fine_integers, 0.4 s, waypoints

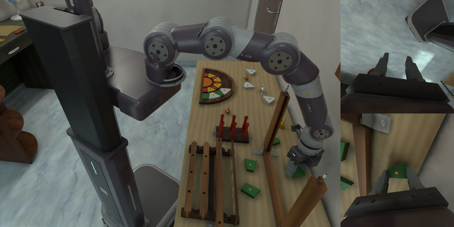R 216 -648 33, 0 0 -100, 79 -61 0, 49. L 150 382 152, 0 0 -100, -76 -65 0, 47. Base. Camera -438 -603 745, 59 48 -65, 60 -80 -4
21618,-64803,3267,28192,13791,-25,4909,15030,38221,15216,-28485,13226,8,4671,0,0,0

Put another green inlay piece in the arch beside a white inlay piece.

17552,-64955,8357,28211,13795,-17,4320,15046,38256,15196,-28490,13228,-1,4671,-2,8,2
